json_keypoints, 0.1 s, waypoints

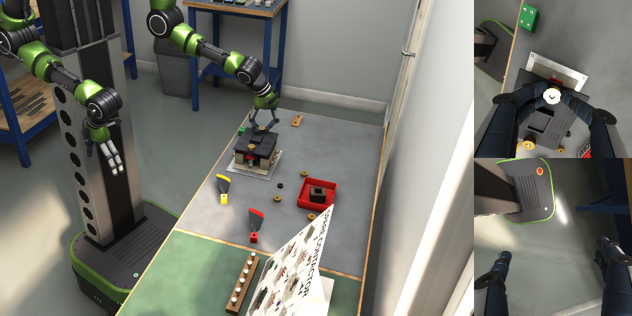R 175 -201 888, 4 -1 -100, 100 -5 4, 126, tips 0 -75 146, 12 74 147, -12 74 147. L 433 319 860, -6 -3 -100, 82 57 -6, 17, tips 0 18 145, 12 -16 146, -12 -15 146. Base. Camera 1189 -873 1732, -48 66 -58, 80 60 2
{"right": {"points": [170.3, -199.3, 1007.7, 102.4, -197.3, 884.7, 248.2, -204.8, 890.9], "thumb": [0.0, -74.9, 145.6], "index": [11.5, 73.7, 146.7], "middle": [-11.5, 73.7, 146.7]}, "left": {"points": [440.0, 322.8, 980.0, 448.0, 329.9, 859.1, 418.1, 308.9, 861.4], "thumb": [0.0, 18.1, 144.5], "index": [11.5, -16.4, 145.7], "middle": [-11.5, -14.9, 146.1]}, "base": [0.0, 0.0, 0.000]}

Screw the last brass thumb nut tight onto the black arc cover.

{"right": {"points": [170.4, -199.8, 1007.8, 102.5, -197.1, 884.8, 248.3, -204.6, 890.9], "index": [11.5, 73.6, 146.8], "middle": [-11.5, 73.6, 146.8]}, "left": {"points": [439.2, 322.1, 984.0, 451.9, 329.3, 863.1, 415.6, 309.5, 865.2], "thumb": [0.0, 20.9, 144.7], "index": [11.5, -19.8, 146.0], "middle": [-11.5, -18.1, 146.3]}, "base": [0.1, -0.2, 0.001]}
